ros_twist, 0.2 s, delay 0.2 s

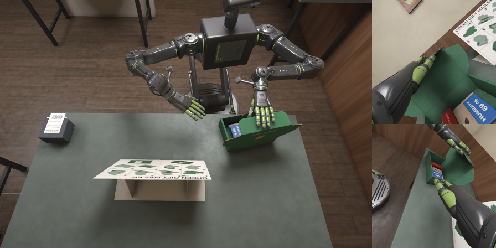R 411 -321 917, -1 0 -100, 43 90 0, 30, tips 55 104 75, 27 144 97, 4 154 102, -18 145 97, -40 123 85. L 548 -7 948, 61 -13 -78, -75 24 -62, 31, tips 56 -102 77, 26 -143 97, 5 -153 102, -17 -144 99, -40 -123 85. Base. Camera 924 -407 1763, -45 9 -89, 18 98 1

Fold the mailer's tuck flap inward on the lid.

right_twist: {linear: {x: 0.000, y: 0.000, z: 0.000}, angular: {x: 0.00, y: 0.00, z: 0.00}}
right_gripper: {position: 0.030}
right_thumb: {thumb_x: 0.000, thumb_y: 0.000, thumb_z: 0.000}
right_index: {index_x: 0.000, index_y: 0.000, index_z: 0.000}
right_middle: {middle_x: 0.000, middle_y: 0.000, middle_z: 0.000}
right_ring: {ring_x: 0.000, ring_y: 0.000, ring_z: 0.000}
right_little: {little_x: 0.000, little_y: 0.000, little_z: 0.000}
left_twist: {linear: {x: 0.078, y: -0.002, z: -0.060}, angular: {x: -0.01, y: -0.90, z: -0.02}}
left_gripper: {position: 0.030}
left_thumb: {thumb_x: 0.005, thumb_y: -0.004, thumb_z: -0.002}
left_index: {index_x: 0.000, index_y: 0.000, index_z: 0.000}
left_middle: {middle_x: 0.000, middle_y: 0.000, middle_z: 0.000}
left_ring: {ring_x: -0.005, ring_y: 0.001, ring_z: -0.012}
left_little: {little_x: 0.000, little_y: 0.000, little_z: 0.000}
cmd_vel: {linear: {x: 0.000, y: 0.000}, angular: {z: 0.00}}
